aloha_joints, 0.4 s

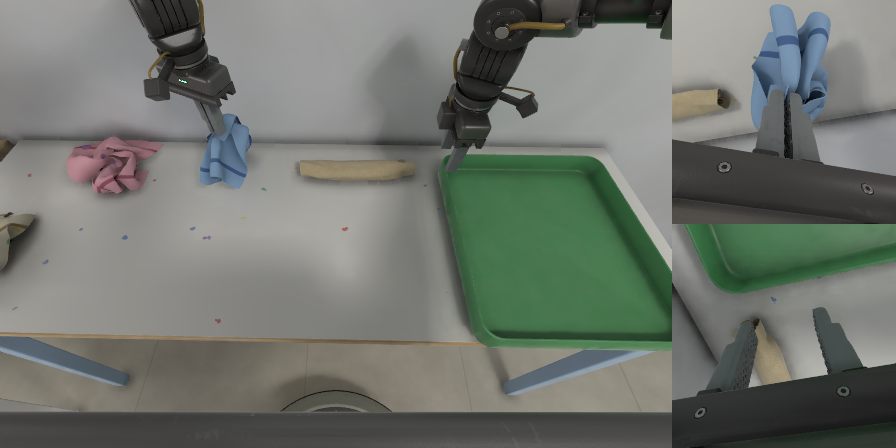R joints 109 23 -119 87 -68 15 65, 603 -224 124, 8 0 -100, -100 2 -8, 50. L joints 113 21 -117 79 -73 24 119, 615 221 181, 3 -4 -100, 47 88 -2, 3. Torso joints 644. Base. Head 0 55. Camera 123 -1 569, 57 0 -82, 0 -100 0
[1.974, 0.370, -2.049, 1.381, -1.270, 0.424, 2.083, 0.03, 1.905, 0.399, -2.078, 1.517, -1.181, 0.256, 1.129, 0.46, 0.644, 0.000, 0.000, 0.000, 0.001, 0.959]

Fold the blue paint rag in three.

[2.120, 0.486, -1.974, 1.589, -1.240, 0.493, 1.935, 0.03, 1.947, 0.513, -2.058, 1.707, -1.225, 0.253, 1.186, 0.38, 0.644, 0.000, 0.000, 0.000, 0.002, 0.959]
